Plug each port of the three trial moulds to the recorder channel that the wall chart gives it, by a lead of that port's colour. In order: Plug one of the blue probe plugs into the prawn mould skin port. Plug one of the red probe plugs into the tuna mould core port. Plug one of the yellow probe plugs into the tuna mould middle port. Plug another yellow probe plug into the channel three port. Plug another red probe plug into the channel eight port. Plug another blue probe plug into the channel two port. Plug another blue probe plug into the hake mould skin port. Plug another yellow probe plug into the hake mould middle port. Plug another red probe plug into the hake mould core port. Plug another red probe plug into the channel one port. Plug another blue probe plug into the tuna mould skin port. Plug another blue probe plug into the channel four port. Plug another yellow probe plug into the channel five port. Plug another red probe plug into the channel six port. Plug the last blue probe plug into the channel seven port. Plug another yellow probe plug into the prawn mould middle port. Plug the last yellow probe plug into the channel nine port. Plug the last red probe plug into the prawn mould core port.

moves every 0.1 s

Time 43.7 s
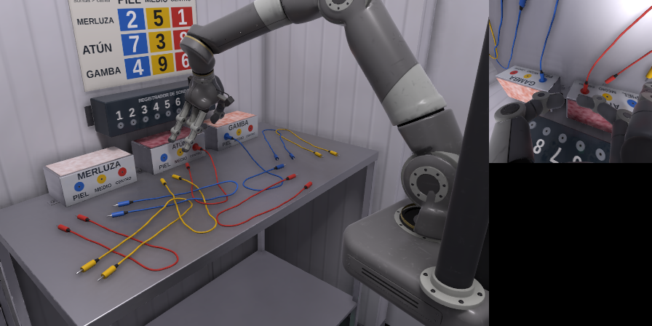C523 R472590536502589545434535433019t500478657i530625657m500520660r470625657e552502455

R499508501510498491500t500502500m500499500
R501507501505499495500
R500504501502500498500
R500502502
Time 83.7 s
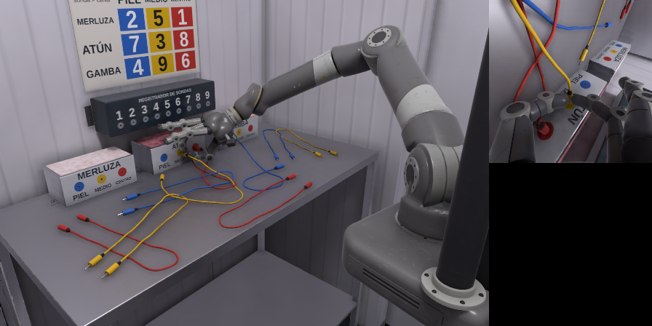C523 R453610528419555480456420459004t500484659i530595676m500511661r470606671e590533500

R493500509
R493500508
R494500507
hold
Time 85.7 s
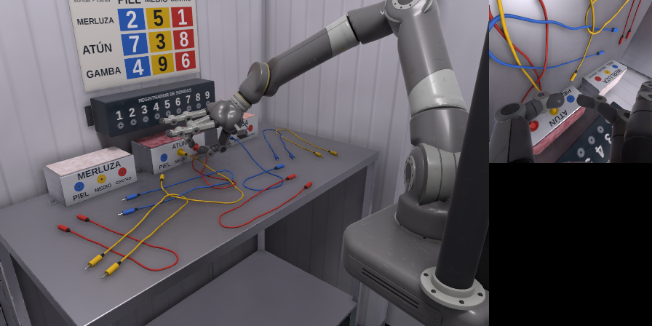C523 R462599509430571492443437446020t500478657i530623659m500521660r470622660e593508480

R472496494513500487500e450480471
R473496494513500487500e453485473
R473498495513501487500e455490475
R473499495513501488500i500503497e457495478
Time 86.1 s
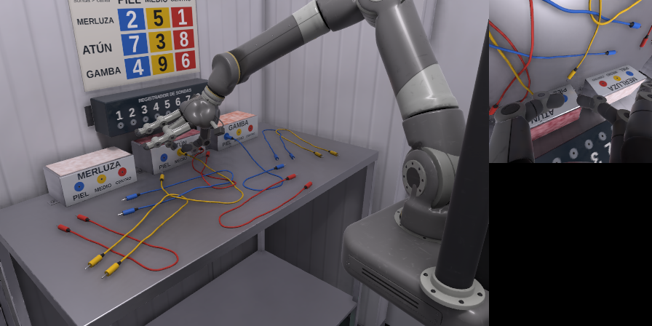C523 R452599507442582504435457437020t500478658i530623659m500521660r470622660e573502468

R472504495513501488500e457501481
R472509495513501487500e455507485
R477515495511501490500e461509488
R489520496507501495500e476506491
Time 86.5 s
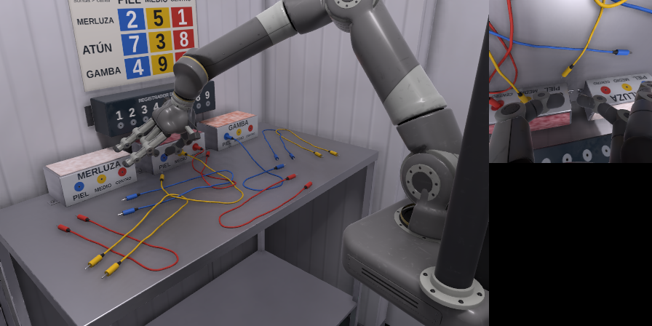C523 R439602504458588522429483432020t500478658i530622659m500521660r470622660e556504462

R499520498
R501512501
R499505502
R499502500
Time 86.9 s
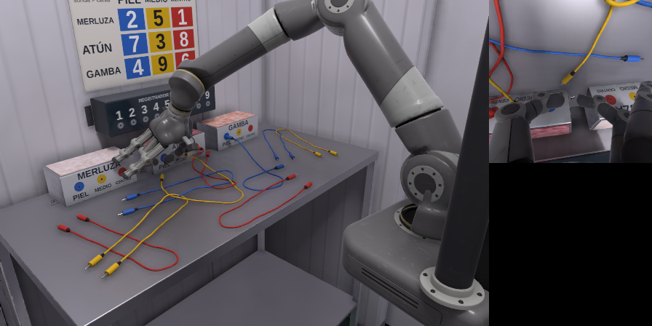C523 R439608504459588524428486432020t500478658i530622659m500521660r470622660e553506461

hold
hold
hold
R500511498500503500500
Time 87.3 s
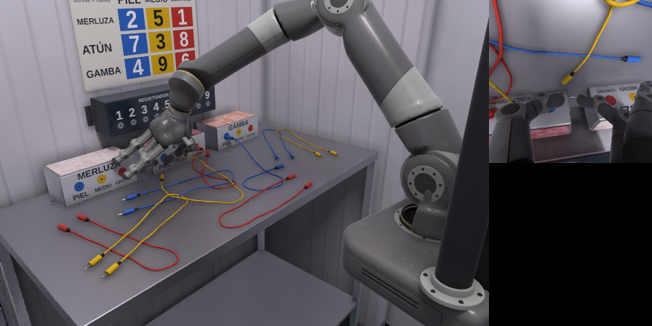C523 R439609504459588525428486432020t500478658i530622659m500521660r470622660e552506461

R500521496500505500500
R500524497
R500519499500501500500
R501512500
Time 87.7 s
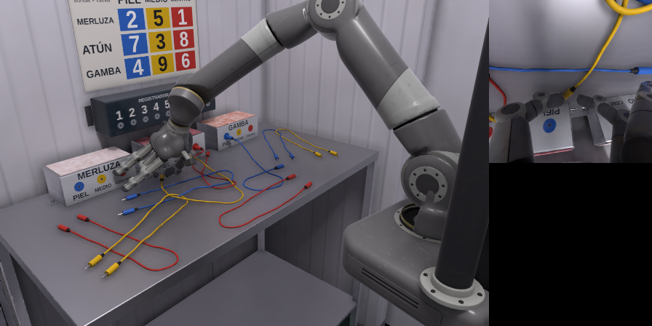C523 R439618503461588526425486435020t500478658i530622659m500521660r470622660e548508461

R500508500
hold
R501501500
hold
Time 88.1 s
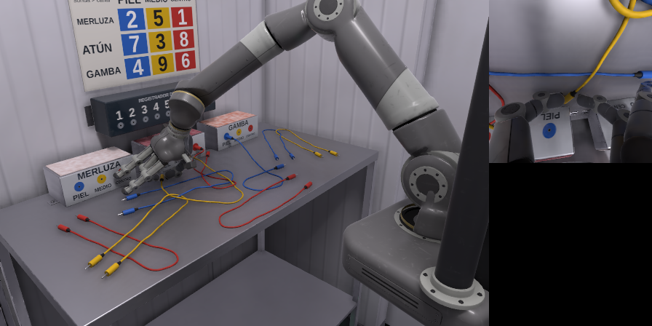C523 R439619503461588526425486435020t500478658i530622659m500521660r470622660e548508461

hold
Rt500504500i500502498m500496500r500503497
Rm500495500
Rt500504500
Rt500504500i500503497m500495500
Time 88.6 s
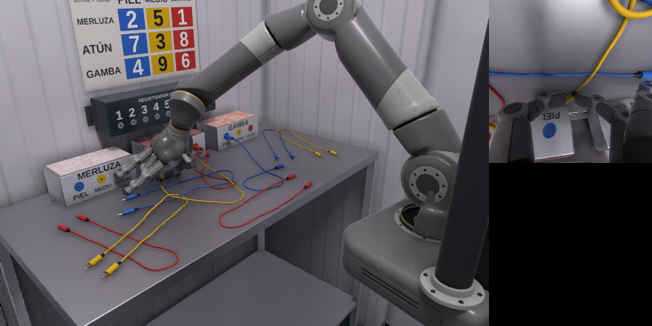C523 R439619503461588526425486435012t500481658i530621660m500516660r470621660e548508461

Rm500495500
Rt500500501m500499500
Rt500503497i500502498m500492495r500502498
Rt500509494i500499501m500484490r500498501
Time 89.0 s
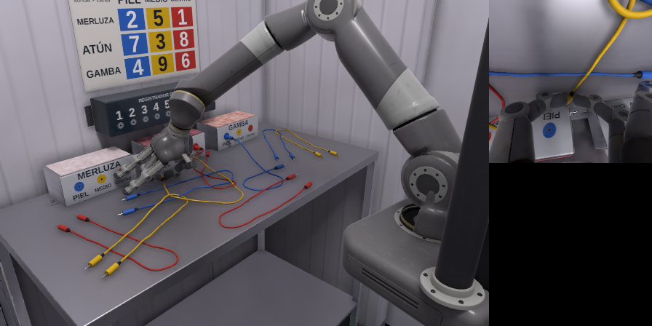C523 R439619503461588526425486435008t500483658i530621660m500514660r470621660e548508461

Rt500513491i500495504m500479486r500495504
Ri500493506m500481488r500493505
Rt500516491i500492506m500479488r500495504
Rt500516490i500493505m500479488r500497502
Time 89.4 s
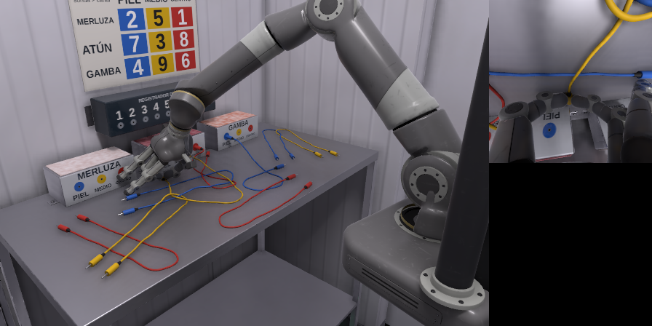C523 R439619503461588526425486435005t500483658i530613666m500511658r470609669e548508461

Rt500517489i500495503
Rr500499500
R500500501
hold
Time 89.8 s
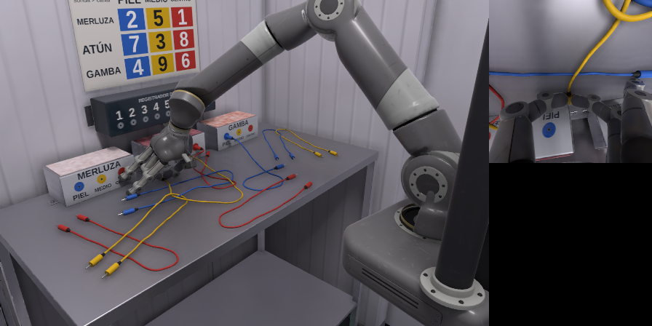C523 R439619503460588526425485435004t500484659i530607671m500511658r470603673e548508461

R501499501
R502497499
R503494498
R504490497
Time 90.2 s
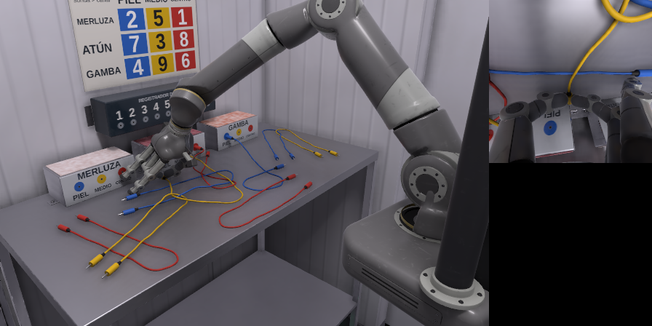C523 R439618503461588526425486435004t500484659i530603673m500511659r470602674e549507461

R506486495
R509482493
R512480491
R512482492
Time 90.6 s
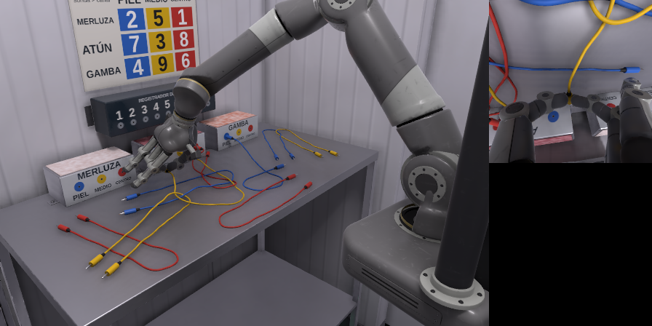C523 R443612500461588526425486435004t500484659i530603673m500511659r470602674e554502457

R509487494
R505494496
hold
R500500500t500517488i500505497m500480489
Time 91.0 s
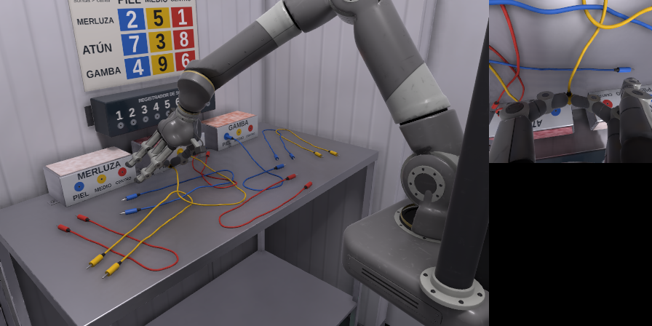C523 R446607498461588526425486435004t500484659i530603673m500511659r470602674e557500455

hold
R500499500
R500493500499500500500
R500486501498500502500t500516488m500478487
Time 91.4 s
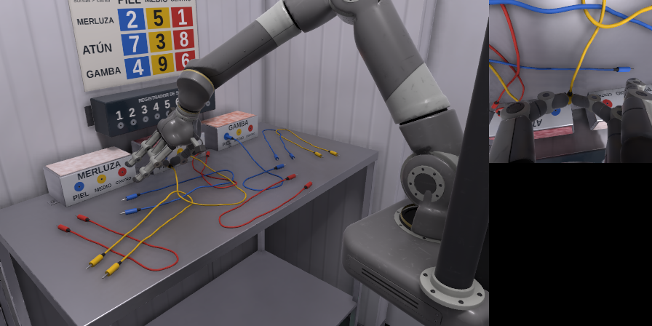C523 R446606498461588526425486435004t500485658i530606671m500512660r470602674e557500455

R501481504494500506500
R501479506490500509500
R501479509487499512500m500477484
R500481508485499513500
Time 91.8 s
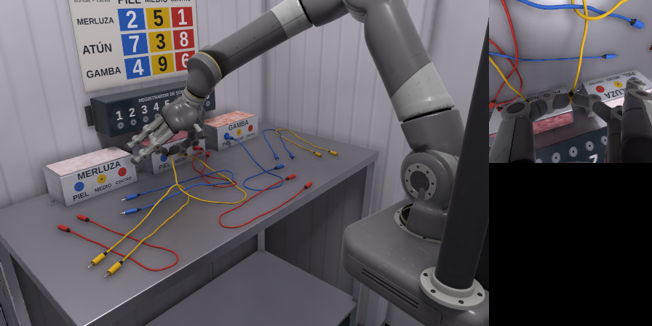C523 R446597500450586514428468438004t500487656i530607671m500513663r470602674e566499461

R500483509484499514500t500513491m500475481
R500485509485499515500t500511494m500474481
R500486509485499516500t500510496m500478485
R500485508485499516500
